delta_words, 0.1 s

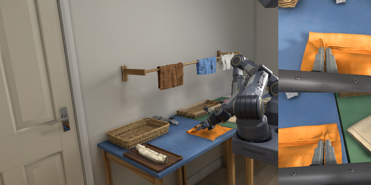R 478 593 1638, -52 58 62, 77 0 64, 2. L 350 594 1530, -52 58 62, 77 0 64, 2. Base. Camera 631, -2 20 98, 100 9 0

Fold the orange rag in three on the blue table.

R right 1 down 4 near 1 tipleft 1 open 2 L right 1 down 3 near 2 tipaway 0 open 2 B500500500
